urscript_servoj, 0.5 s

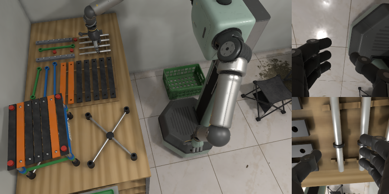R joints 91 23 -133 42 -59 31 -152, 678 -367 918, -1 -1 -100, -2 -100 1, 63, tips 0 -41 145, 23 39 146, 0 39 146, -23 39 146. L joints 40 55 -132 95 -4 -31 -155, 153 355 608, 0 0 -100, 0 -100 0, 30, tips 0 25 145, 23 -23 146, 0 -23 146, -23 -23 146. Torso joints 831. Base. Camera 567 820 2050, -10 -53 -84, -98 19 0
servoj([1.5836, 0.3971, -2.3297, 0.7263, -1.0338, 0.5422, -2.6457]) # right
rq_move(127) # right
set_thumb([0.000, -0.041, 0.145]) # right
set_index([0.023, 0.039, 0.146]) # right
set_middle([0.000, 0.039, 0.146]) # right
set_ring([-0.023, 0.039, 0.146]) # right
servoj([0.6995, 0.9584, -2.2972, 1.6519, -0.0680, -0.5374, -2.7134]) # left
rq_move(194) # left
set_thumb([0.000, 0.025, 0.145]) # left
set_index([0.023, -0.023, 0.146]) # left
set_middle([0.000, -0.023, 0.146]) # left
set_ring([-0.023, -0.023, 0.146]) # left
set_torso([0.831])
set_base([0.000, 0.000, 0.0000])

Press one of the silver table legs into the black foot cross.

servoj([1.4766, 0.3368, -2.3621, 0.5916, -0.9534, 0.5874, -2.6364]) # right
rq_move(198) # right
set_thumb([0.000, -0.023, 0.145]) # right
set_index([0.023, 0.020, 0.146]) # right
set_middle([0.000, 0.020, 0.146]) # right
set_ring([-0.023, 0.020, 0.146]) # right
servoj([0.6992, 0.9586, -2.2975, 1.6522, -0.0670, -0.5380, -2.7138]) # left
set_thumb([0.000, 0.024, 0.144]) # left
